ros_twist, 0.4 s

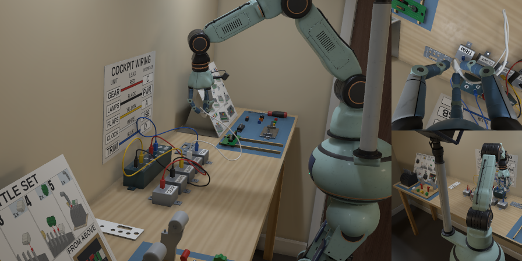R 510 121 199, -9 -17 -98, 9 98 -18, 22, tips 0 -23 147, 15 8 148, -15 7 148. Base. Camera 82 1815 636, 24 -93 -29, -96 -28 7

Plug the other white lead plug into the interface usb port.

twist: {linear: {x: 0.154, y: 0.104, z: -0.007}, angular: {x: 0.68, y: -0.12, z: 0.12}}
gripper: {position: 0.007}
thumb: {thumb_x: 0.000, thumb_y: 0.000, thumb_z: 0.000}
index: {index_x: 0.000, index_y: 0.000, index_z: 0.000}
middle: {middle_x: 0.000, middle_y: 0.000, middle_z: 0.000}
cmd_vel: {linear: {x: 0.000, y: 0.000}, angular: {z: 0.000}}
